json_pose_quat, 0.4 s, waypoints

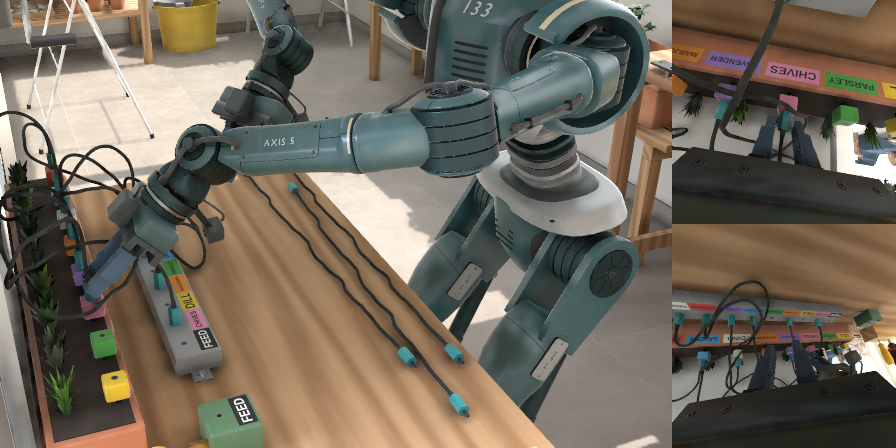R 483 -24 160, 63 33 -70, -47 88 0, 24. L 697 171 130, 71 -5 -70, 8 100 0, 24. Base. Camera 767 1131 688, -33 -82 -46, -93 37 0
{"right": {"position": [0.483, -0.024, 0.160], "rotation": [0.374, -0.222, 0.896, 0.092], "gripper": 0.024}, "left": {"position": [0.697, 0.171, 0.130], "rotation": [0.387, 0.037, 0.921, -0.013], "gripper": 0.024}, "base": [0.000, 0.000, 0.000]}

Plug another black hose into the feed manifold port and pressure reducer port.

{"right": {"position": [0.457, -0.046, 0.155], "rotation": [0.276, -0.314, 0.908, 0.030]}, "left": {"position": [0.617, 0.186, 0.190], "rotation": [0.342, 0.092, 0.935, 0.011]}}
